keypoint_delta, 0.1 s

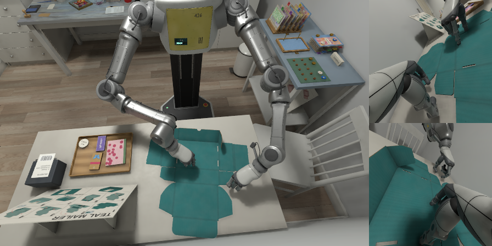R -1 855 291, 3 100 -3, 86 -4 -51, 58, tips 10 -4 134, 17 93 139, 7 48 68, -11 46 60. L 229 853 180, -11 98 -14, 85 17 50, 22, tips 15 -24 122, 17 -77 124, 7 -47 80, -11 -43 71. Base. Camera 873, -1 86 52, 100 1 0

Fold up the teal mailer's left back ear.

R501523497506497499481503514t503546497i502469498m500500500r500499501 L492516498504500502496499498t500500500i500500500m500500500r500500501 B500500500
